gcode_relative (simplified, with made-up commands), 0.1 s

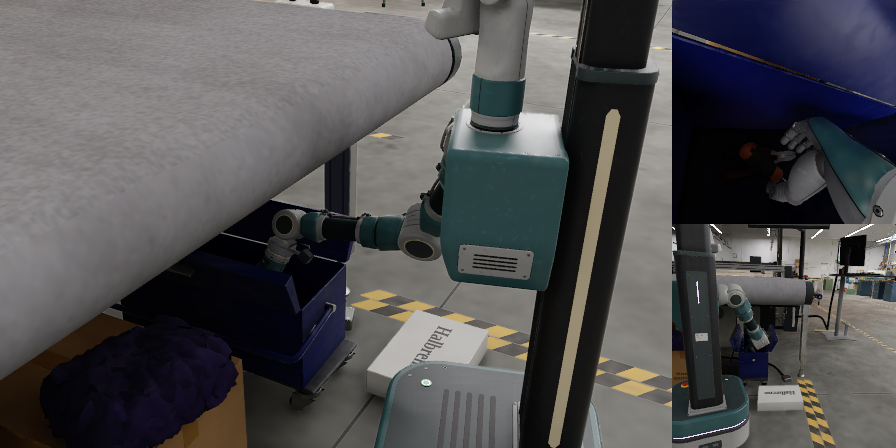R 517 -345 197, -12 -11 -99, 75 65 -16, 59, tips 15 10 124, 21 84 125, 4 84 125, -13 84 121, -27 86 110. Camera 68 1055 1170, 18 -87 -45, -98 -21 1

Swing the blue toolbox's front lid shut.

G91 G1 X-1.9 Y-7.3 Z22.5 A1.1 B-2.2 C0.6 S79.1
M100 (thumb) 0.0 -3.9 0.0
M100 (index) 0.0 4.0 0.0
M100 (middle) 0.0 4.0 0.0
M100 (ring) 0.0 4.0 0.0
M100 (little) -0.1 3.0 -1.1
